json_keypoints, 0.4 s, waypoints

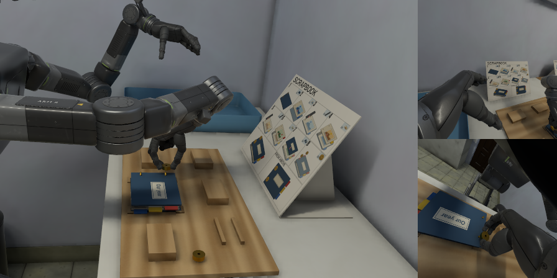R 498 -74 61, 0 1 -100, -98 20 0, 18, tips 15 31 124, 23 64 125, 6 63 125, -10 43 56, -22 42 51. L 548 283 292, 21 -72 -65, -96 -3 -28, 96, tips 15 12 123, 21 -106 124, 4 -106 125, -13 -107 122, -28 -104 102. Base. Camera 405 -1064 521, 18 92 -36, 98 -16 10
{"right": {"points": [498.3, -75.2, 181.3, 516.5, -78.0, 61.3, 479.5, -70.4, 61.4], "thumb": [15.4, 30.6, 123.7], "index": [23.4, 63.7, 125.2], "middle": [6.4, 62.9, 124.9], "ring": [-10.5, 43.1, 55.7], "little": [-22.0, 41.5, 50.9]}, "left": {"points": [522.0, 369.6, 370.4, 491.9, 280.8, 275.6, 603.3, 284.4, 308.0], "thumb": [15.0, 12.0, 123.1], "index": [21.1, -105.7, 124.2], "middle": [4.0, -106.2, 125.3], "ring": [-12.6, -106.9, 121.5], "little": [-28.1, -104.4, 102.2]}, "base": [0.0, 0.0, 0.000]}

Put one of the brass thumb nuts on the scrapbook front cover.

{"right": {"points": [497.1, -80.8, 175.5, 507.8, -82.1, 55.5, 485.7, -77.6, 55.6], "thumb": [15.6, 38.1, 121.7], "index": [22.7, 59.5, 124.1], "middle": [6.2, 58.3, 123.0], "ring": [-10.2, 42.8, 55.7], "little": [-21.5, 41.4, 51.2]}, "left": {"points": [522.0, 369.6, 370.5, 491.9, 281.0, 275.6, 603.3, 284.5, 307.9]}, "base": [0.1, 0.0, 0.000]}
